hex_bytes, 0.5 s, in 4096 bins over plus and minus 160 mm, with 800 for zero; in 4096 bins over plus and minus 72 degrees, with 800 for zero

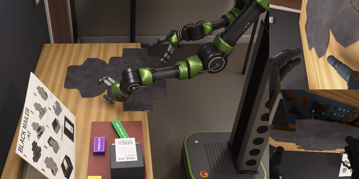R 137 1020 1609, -74 63 -24, 38 9 -92, 126, tips 0 -75 146, 12 74 147, -12 74 147. L -129 1007 1268, -66 39 64, 28 92 -27, 55, tips 0 37 146, 12 -35 147, -12 -35 147. Base. Camera 1974, 1 62 78, 100 -1 0

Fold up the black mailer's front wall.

7FD7F38177FE8068020008008008008008008008008008007F080981B7FB8027FC8E58008008008008008008008008008217FD800
